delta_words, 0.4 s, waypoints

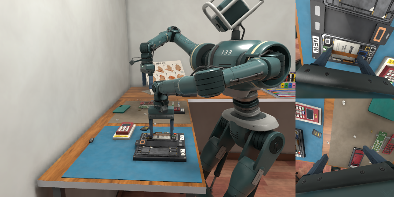R -10 230 1284, -1 100 -1, -31 0 95, 110. L 49 395 964, 0 100 0, -99 0 13, 80. Base. Camera 429, -1 23 97, 100 4 0

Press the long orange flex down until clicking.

R left 2 tipaway 0 L right 2 up 14 near 2 tipaway 0 B500500500
